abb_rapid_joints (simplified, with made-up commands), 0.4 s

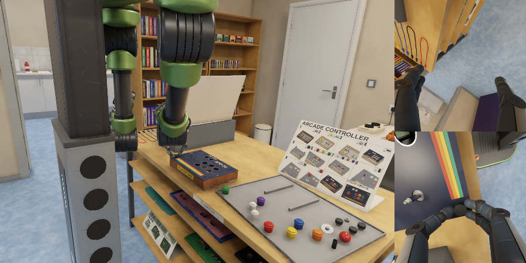R joints -68 32 63 -38 -86 -104, 365 298 874, -2 -1 -100, -99 16 2, 19, tips 0 -20 144, 12 16 146, -12 16 146. L joints 69 -9 127 -30 -114 -46, 165 595 941, 16 53 -83, -85 -36 -39, 126, tips 0 75 145, 12 -74 147, -12 -74 147. Torso joints 665. Base. Camera -241 -736 1366, 55 78 -29, 82 -57 4
T_ROB_R: MoveAbsJ [-67.6,31.6,63.2,-38.1,-85.8,-103.6], v10, fine, tool0;
T_ROB_R: g_MoveTo 18.5;
T_ROB_R: Set_thumb [0.0,-19.8,143.7];
T_ROB_R: Set_index [11.5,16.0,145.8];
T_ROB_R: Set_middle [-11.5,15.6,145.8];
T_ROB_L: MoveAbsJ [68.8,-9.0,126.6,-29.9,-113.6,-45.9], v10, fine, tool0;
T_ROB_L: g_MoveTo 126.1;
T_ROB_L: Set_thumb [0.0,75.2,145.4];
T_ROB_L: Set_index [11.5,-74.1,146.5];
T_ROB_L: Set_middle [-11.5,-74.1,146.5];
Set_torso [665.1];
Set_base [0.0,0.0,0.0];

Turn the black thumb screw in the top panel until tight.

T_ROB_R: MoveAbsJ [-63.1,22.9,77.1,-11.8,-61.9,-161.5], v300, fine, tool0;
T_ROB_R: g_MoveTo 19.7;
T_ROB_R: Set_thumb [0.0,-19.5,144.2];
T_ROB_R: Set_index [11.5,14.5,145.8];
T_ROB_R: Set_middle [-11.5,13.9,145.6];
T_ROB_L: MoveAbsJ [68.8,-8.9,126.4,-29.9,-113.5,-45.9], v10, fine, tool0;
